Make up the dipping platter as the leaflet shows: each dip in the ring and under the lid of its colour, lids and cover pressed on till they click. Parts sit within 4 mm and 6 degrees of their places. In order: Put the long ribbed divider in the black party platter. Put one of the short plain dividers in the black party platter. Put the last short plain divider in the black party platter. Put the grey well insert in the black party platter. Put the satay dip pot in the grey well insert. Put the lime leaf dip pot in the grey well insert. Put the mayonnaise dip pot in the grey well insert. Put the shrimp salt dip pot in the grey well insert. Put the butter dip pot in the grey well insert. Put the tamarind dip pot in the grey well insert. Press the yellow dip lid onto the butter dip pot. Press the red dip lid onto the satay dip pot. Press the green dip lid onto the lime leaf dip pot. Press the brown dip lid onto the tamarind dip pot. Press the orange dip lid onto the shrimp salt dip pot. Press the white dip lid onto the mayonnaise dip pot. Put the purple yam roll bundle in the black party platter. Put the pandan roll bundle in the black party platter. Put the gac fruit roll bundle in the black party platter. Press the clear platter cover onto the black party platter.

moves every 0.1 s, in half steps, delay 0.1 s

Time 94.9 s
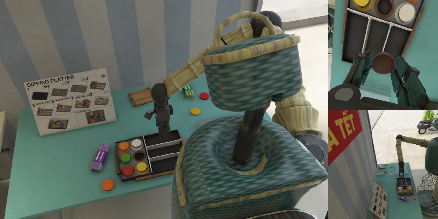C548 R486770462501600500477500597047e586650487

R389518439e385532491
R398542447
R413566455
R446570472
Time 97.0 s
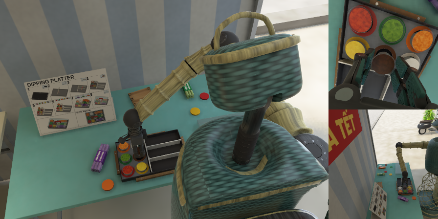C548 R461794449500600500477500597047e556671484

R499528497
R501510498500500500510
R500502500500500500508
hold
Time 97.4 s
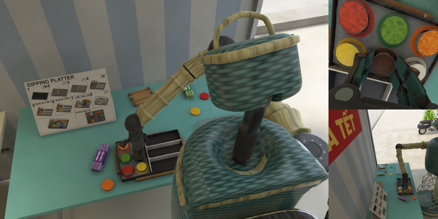C548 R461799449499600500477500597056e555673484

hold
R500494500
R502468501
R509440506500500500525
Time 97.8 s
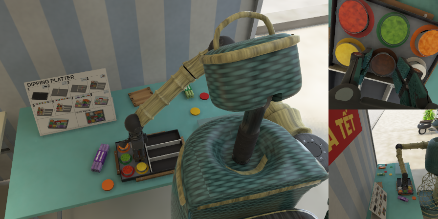C548 R461799449499600500477500597055e555673484

R531424530
R556424554
R574444574
R586468586
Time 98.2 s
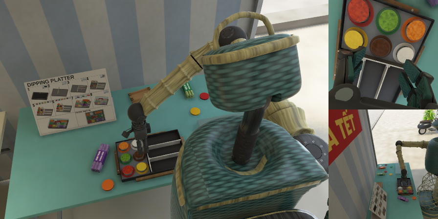C548 R469782457499600501477499597080e571660487

R591488590499500497500
R591496592
R589498589
R591500590
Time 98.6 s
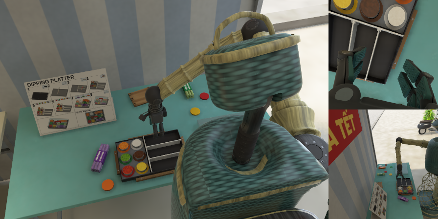C548 R487779474499600500477500597080e588658489

R593500591
R592500593e590504495
R591500592e585508493
R588500588501500498500e579508490
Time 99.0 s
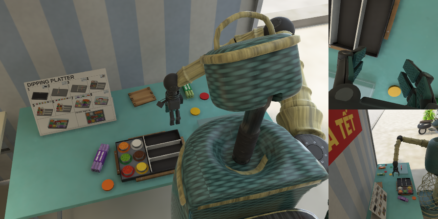C548 R507779494499600500477500597080e609658489

R589504589
R588514588
R582536582
R573556572
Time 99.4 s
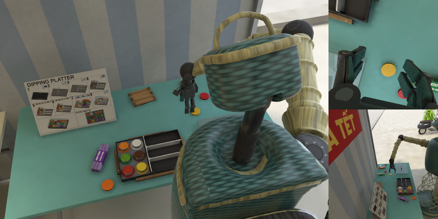C548 R527781514500600499477500597080e626660486

R546564546
R516558519503500499500
R501536503
R501510498
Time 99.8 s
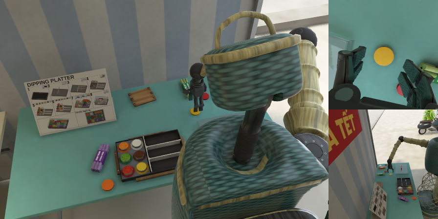C548 R537793525500600499477501597080e630669487

R501498498
R498498499
hold
hold
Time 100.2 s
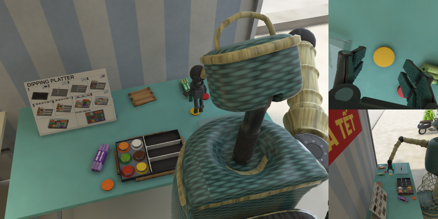C548 R538795524500600500477500597080e629669487

R497500497
R497498497
R496498499
hold
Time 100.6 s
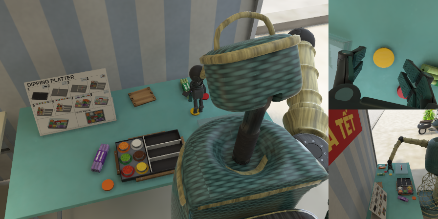C548 R537795524500600500477500597080e629669487

hold
hold
R502522501
R506544502
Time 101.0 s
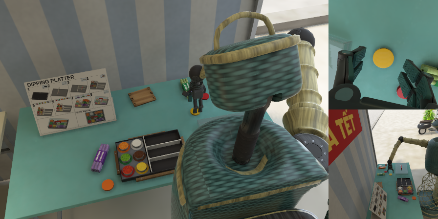C548 R537795524500600500477500597080e629669487

R505552504
R501542503500502500500
R500526500
R500510500500500500460
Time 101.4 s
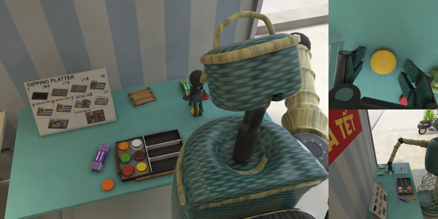C548 R538805525501600500477501597080e626676488

R500504500500500500460
R500502500500500500460
R500500500500500500460
R501500498500500500490
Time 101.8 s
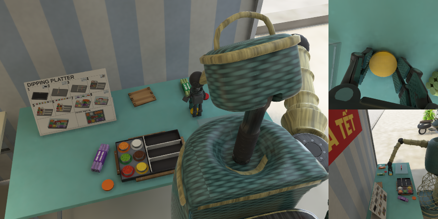C548 R538806525501600499477501597054e626676488

R501500498500500500490
R500494500501500498490
R500468500
R497438497
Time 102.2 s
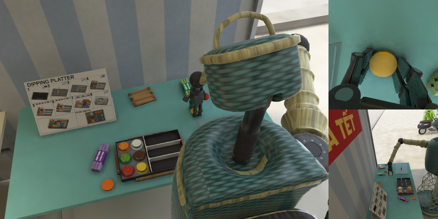C548 R538806525501600500477501597054e626676488

R489410485
R476396469
R456408444
R439432420
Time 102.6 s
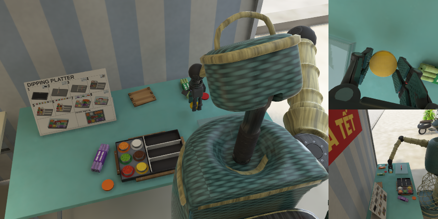C548 R535788522501600500478500597054e629664486

R429462407e462474504
R425480401
R424494399
R424498399499500502500
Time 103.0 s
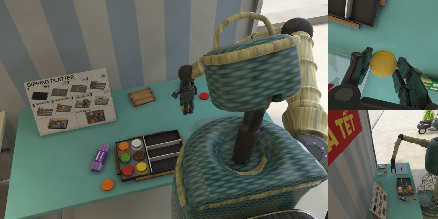C548 R521778503502600500478500597054e621657487

R424500399
R422500398
R422500398
R424500399
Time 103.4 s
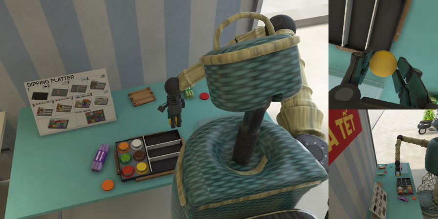C548 R502778478501600501478500597054e599654488

R426500400
R424500399
R424500399e404512492
R426504400e405520490
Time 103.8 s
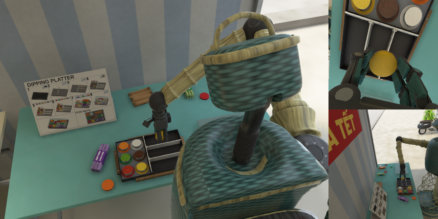C548 R486778456501600501478500597054e578655487

R427512402e397518483
R431522408e399522479
R449532433e428534486
R472538461e457536494
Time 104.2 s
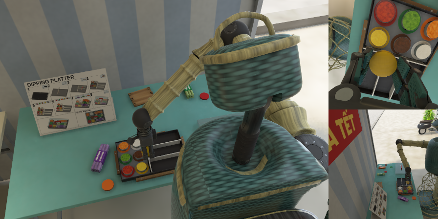C548 R472781437501600501478500597054e561659484

R491526486e482520497
R499508497
hold
hold
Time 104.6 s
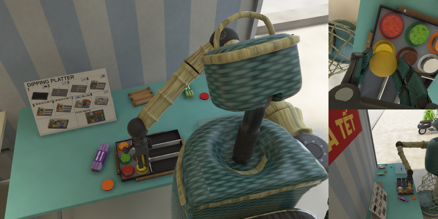C548 R468786432501600500478500597054e555663483

hold
hold
R502502501
R504502501
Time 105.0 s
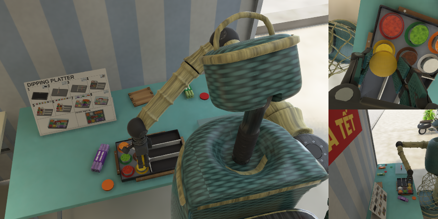C548 R468786432501600500477500597054e555663483

hold
hold
hold
R490518498
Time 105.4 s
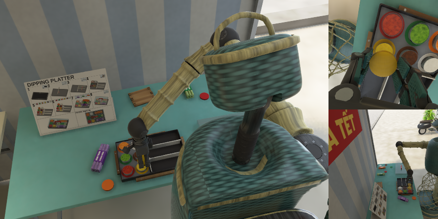C548 R468786432501600500477500597054e555663483

R483538495
R485542494500498500500
R491534496
R494526498
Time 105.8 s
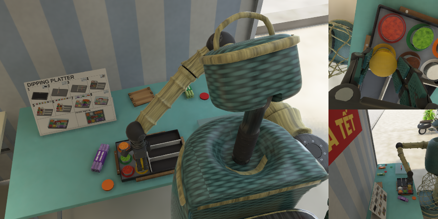C548 R466793432501600500477500597054e551669482

R499524497
R501526498
R500522500
R500520500
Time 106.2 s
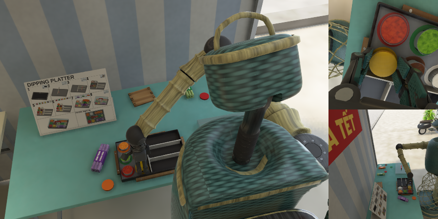C548 R465797431501600500477500597054e550672482

hold
hold
R499510502
R499504502500500500510
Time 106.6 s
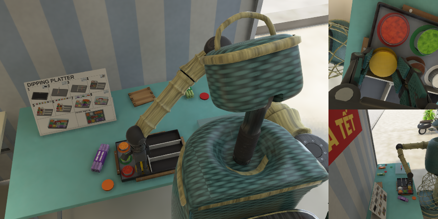C548 R465797431501600500477500597054e550672482

R500502500500500500505
hold
hold
R502492501
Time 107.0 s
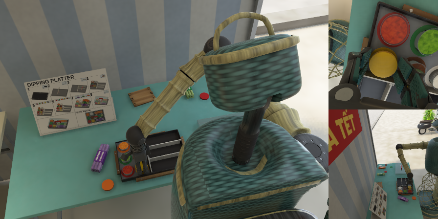C548 R465798431501600500477500597059e550672482

R503466503
R506438511500500500521
R525422536
R546420563
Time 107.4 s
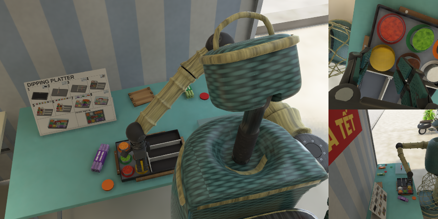C548 R466789433500600500477500597064e556663483

R564442588
R572466600
R575486605
R576496607
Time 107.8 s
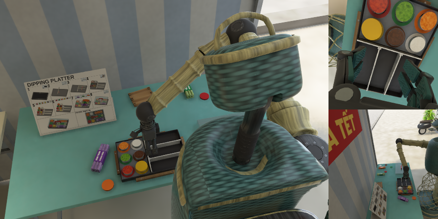C548 R480777453500600500477500597080e579655487

R576500607
R576500607
R578500608e598506502
R576500606
